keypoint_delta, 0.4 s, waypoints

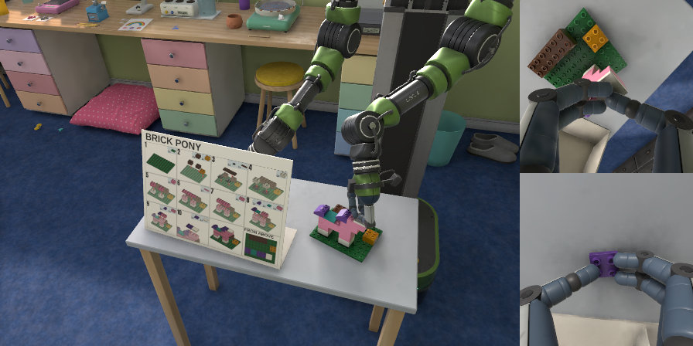R -55 841 906, 0 100 0, 99 0 -14, 15, tips 0 -16 129, 12 16 131, -12 16 131. L 213 730 669, -1 100 -1, 13 -1 -99, 0, tips 0 8 127, 12 -2 129, -12 -7 129. Base. Camera 848, -3 65 76, 100 5 0

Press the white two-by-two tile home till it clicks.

R502484498514500499485500503t500507496i500495498m500495497 L502499499501500498500499507t500500502i500500501m500501501 B500500500
